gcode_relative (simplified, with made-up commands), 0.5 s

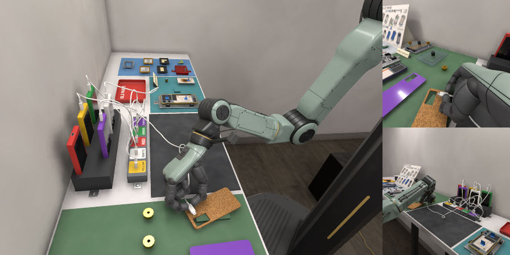R 274 550 17, -47 22 -85, 47 88 -3, 0, tips 22 42 129, 25 68 131, 8 54 76, -14 52 68. Base. Camera 107 832 532, 44 -66 -61, -79 -61 9

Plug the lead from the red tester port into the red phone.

G91 G1 X10.7 Y-5.0 Z-5.8 A0.0 B-0.1 C1.2 S0.3
